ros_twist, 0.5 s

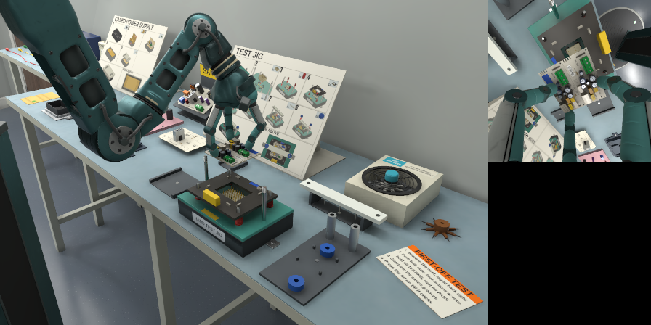R 371 213 168, 0 0 -100, -97 23 0, 67, tips 0 -31 152, 49 28 152, -33 19 153. Base. Camera 427 -644 567, -4 88 -46, 100 4 -1

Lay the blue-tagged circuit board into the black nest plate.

twist: {linear: {x: 0.003, y: -0.062, z: -0.104}, angular: {x: 0.00, y: 0.00, z: 0.00}}
gripper: {position: 0.053}
thumb: {thumb_x: 0.000, thumb_y: 0.000, thumb_z: 0.000}
index: {index_x: 0.000, index_y: 0.000, index_z: 0.000}
middle: {middle_x: 0.000, middle_y: 0.000, middle_z: 0.000}
cmd_vel: {linear: {x: 0.000, y: 0.000}, angular: {z: 0.000}}
